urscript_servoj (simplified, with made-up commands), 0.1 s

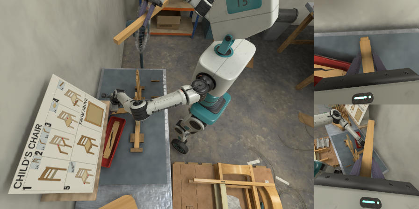R joints 109 -1 -63 35 -64 90 -46, 544 114 1297, -4 72 -69, 100 7 1, 32. L joints 85 62 -121 80 -121 48 87, 532 539 791, 32 34 -88, 73 -68 0, 41. Torso joints 392. Base. Camera -53 739 1897, 27 -39 -88, -77 -63 4
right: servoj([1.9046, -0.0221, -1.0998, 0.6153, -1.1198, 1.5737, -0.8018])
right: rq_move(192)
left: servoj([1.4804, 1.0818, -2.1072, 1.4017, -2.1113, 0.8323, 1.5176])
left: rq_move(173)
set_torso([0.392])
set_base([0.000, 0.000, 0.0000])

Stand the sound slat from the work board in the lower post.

right: servoj([1.9059, -0.0217, -1.0996, 0.6155, -1.1192, 1.5743, -0.8012])
right: rq_move(254)
left: servoj([1.4928, 1.0912, -2.1040, 1.4148, -2.1089, 0.8453, 1.5104])
left: rq_move(193)
